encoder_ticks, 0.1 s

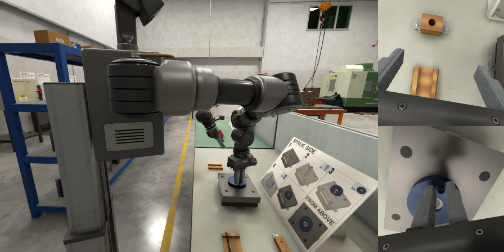R joints 89 0 -117 88 -62 0 78, 484 -24 97, 0 0 -100, -98 -19 0, 16. L joints 95 51 -121 118 -33 -30 -61, 550 264 172, 53 -24 -82, -41 -91 1, 98. Torso joints 873. Base. Camera 68 -622 515, 28 93 -23, 96 -29 0
3063,2045,714,3051,1338,2049,2930,16,3125,2627,670,3391,1673,1705,1354,98,873,0,0,2048

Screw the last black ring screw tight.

3098,2025,652,3060,1399,2082,2577,16,3125,2627,670,3391,1673,1705,1354,98,873,0,0,2048
